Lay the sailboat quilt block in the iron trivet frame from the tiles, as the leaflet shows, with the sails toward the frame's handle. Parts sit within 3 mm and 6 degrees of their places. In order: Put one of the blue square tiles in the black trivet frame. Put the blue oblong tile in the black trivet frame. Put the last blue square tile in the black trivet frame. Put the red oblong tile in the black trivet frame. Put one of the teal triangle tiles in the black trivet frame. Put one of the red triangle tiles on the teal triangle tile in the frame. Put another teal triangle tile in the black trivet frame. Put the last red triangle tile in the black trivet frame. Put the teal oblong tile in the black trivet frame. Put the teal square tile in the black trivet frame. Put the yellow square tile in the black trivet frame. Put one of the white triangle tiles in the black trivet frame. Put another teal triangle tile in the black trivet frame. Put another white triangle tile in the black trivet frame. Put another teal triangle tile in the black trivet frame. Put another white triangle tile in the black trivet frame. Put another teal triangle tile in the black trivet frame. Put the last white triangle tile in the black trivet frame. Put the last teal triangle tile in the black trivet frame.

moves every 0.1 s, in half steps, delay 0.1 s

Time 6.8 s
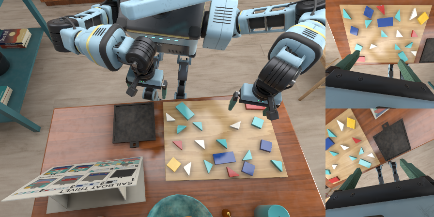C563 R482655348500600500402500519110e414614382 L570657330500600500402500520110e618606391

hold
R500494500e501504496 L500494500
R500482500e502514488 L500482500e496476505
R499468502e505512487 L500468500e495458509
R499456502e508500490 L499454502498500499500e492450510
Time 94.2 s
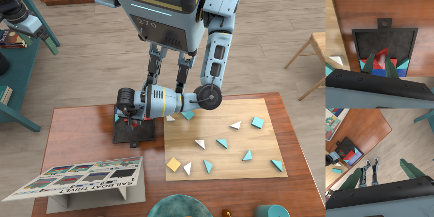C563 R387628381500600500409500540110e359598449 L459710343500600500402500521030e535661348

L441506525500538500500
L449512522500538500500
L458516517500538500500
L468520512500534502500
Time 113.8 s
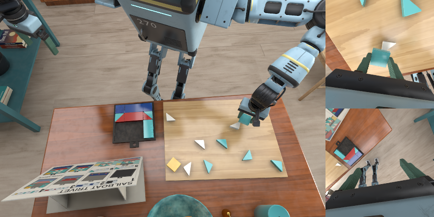C563 R386628381500600500409500540110e359598449 L588710346501600500411501545047e630609391

L396500496500492500500
L396498496500490502500
L394498496500488502500
L394500498500488500500
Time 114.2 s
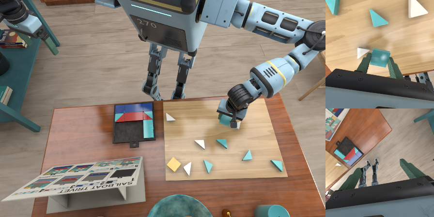C563 R387628381500600500409500540110e359598449 L565710345500600500408500540047e626624380

L394500498500486500500e445578439
L396500496498486500500e434572440
L396500496498486500500e424570443
L395500500500486500500e418566446
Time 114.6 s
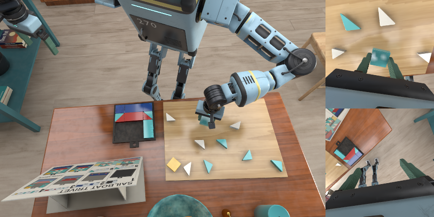C563 R387627381500600499409500540110e359598449 L541710344500600500405500530047e614641366

L394498498500488502500e411558450
L396500498500488502500e407552455
L396500496500486500500e402544461
L396500498500486500500
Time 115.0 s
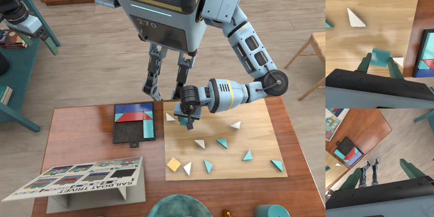C563 R386628381500600500409500540110e359598449 L518710344500600500402500520047e594655355

L396500498500486500500
L396500498498486500500
L396498498498486502500
L396498498500488502500
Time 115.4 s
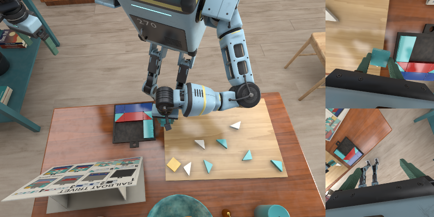C563 R386628381500600500409500540110e359598449 L495710343501600500400501509047e570663349

L396498498500490500500
L396498498500490500500e396496498
L396500498498490502500e399490502
L396500498498492502500
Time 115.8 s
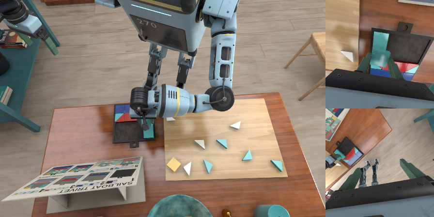C563 R386628381500600500409500540110e359598449 L471710342501600501400501500047e547664348

L400502499500492502500
L408506497500494502500
L420512497
L442522497498498502500
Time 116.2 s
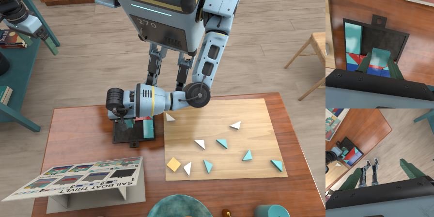C563 R386628381500600500409500540110e359598449 L449711342501600501400501494047e525661351

L462528498
L482526498500498500500
L494520499
L500512500
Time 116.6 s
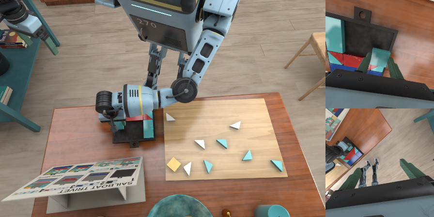C563 R386628381500600500409500540110e359598449 L440716342501600500400501492047e515661356

hold
hold
hold
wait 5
L500502498
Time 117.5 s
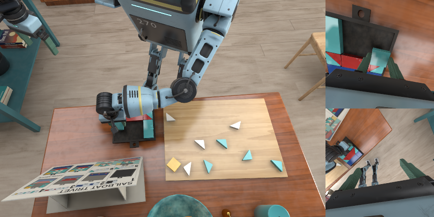C563 R386628381500600500409500540110e359598449 L440718342500600500400500492047e515661356

L498508498500502502500
L498512500
L500514500500500500500
L500514500
